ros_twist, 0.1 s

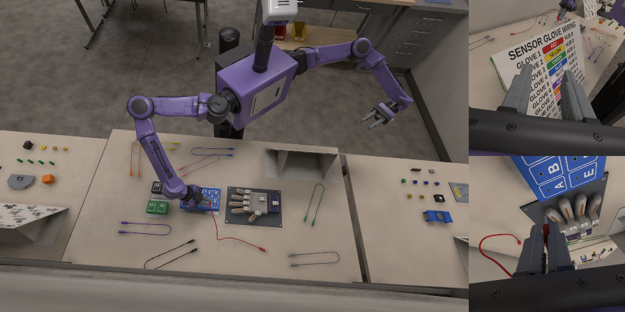R 281 -467 928, 44 45 -78, -61 78 12, 10. L 498 344 1122, -15 -96 -24, -99 15 0, 38. Base. Camera 553 -604 1960, -33 34 -88, 63 77 6

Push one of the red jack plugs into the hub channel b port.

right_twist: {linear: {x: -0.032, y: -0.004, z: -0.098}, angular: {x: -0.19, y: -0.09, z: 0.24}}
right_gripper: {position: 0.000}
left_twist: {linear: {x: 0.000, y: 0.000, z: 0.000}, angular: {x: 0.00, y: 0.00, z: 0.00}}
left_gripper: {position: 0.038}
cmd_vel: {linear: {x: 0.000, y: 0.000}, angular: {z: 0.00}}
